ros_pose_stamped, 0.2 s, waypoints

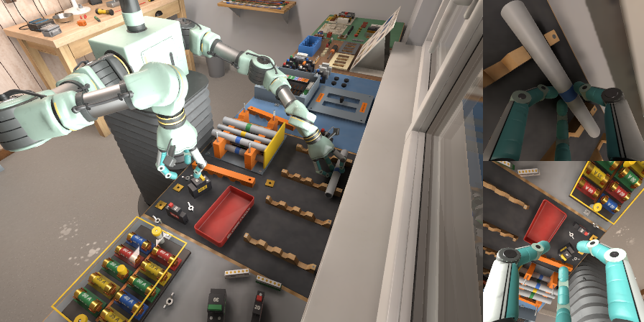R 449 -337 1010, 0 0 -100, -100 0 0, 50, tips 0 -33 147, 28 16 147, -29 17 147. L 776 63 777, 63 0 -78, 78 0 63, 24, tips 0 26 147, 13 -11 144, -13 -11 144. Base. Camera 811 -667 1492, -36 61 -70, 88 48 -4
right_pose: {position: {x: 0.4491, y: -0.3370, z: 1.0103}, orientation: {x: -0.707, y: 0.708, z: -0.001, w: 0.001}}
right_gripper: {position: 0.0498}
right_thumb: {thumb_x: 0.0000, thumb_y: -0.0329, thumb_z: 0.1467}
right_index: {index_x: 0.0283, index_y: 0.0164, index_z: 0.1466}
right_middle: {middle_x: -0.0286, middle_y: 0.0166, middle_z: 0.1465}
left_pose: {position: {x: 0.7760, y: 0.0627, z: 0.7774}, orientation: {x: 0.667, y: 0.666, z: 0.236, w: 0.235}}
left_gripper: {position: 0.0239}
left_thumb: {thumb_x: 0.0000, thumb_y: 0.0263, thumb_z: 0.1468}
left_index: {index_x: 0.0126, index_y: -0.0106, index_z: 0.1436}
left_middle: {middle_x: -0.0134, middle_y: -0.0105, middle_z: 0.1437}
base: {forward: 0.0000, left: 0.0000, turn_left: 0.000}

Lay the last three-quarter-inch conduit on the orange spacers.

right_pose: {position: {x: 0.4490, y: -0.3370, z: 1.0104}, orientation: {x: -0.707, y: 0.708, z: -0.002, w: 0.001}}
right_gripper: {position: 0.0501}
right_thumb: {thumb_x: 0.0000, thumb_y: -0.0334, thumb_z: 0.1473}
right_index: {index_x: 0.0282, index_y: 0.0164, index_z: 0.1466}
left_pose: {position: {x: 0.7584, y: 0.0625, z: 0.8135}, orientation: {x: 0.661, y: 0.673, z: 0.235, w: 0.234}}
left_gripper: {position: 0.0089}
left_thumb: {thumb_x: 0.0000, thumb_y: 0.0138, thumb_z: 0.1419}
left_index: {index_x: 0.0087, index_y: -0.0050, index_z: 0.1405}
left_middle: {middle_x: -0.0096, middle_y: -0.0055, middle_z: 0.1406}
base: {forward: -0.0001, left: -0.0002, turn_left: 0.000}
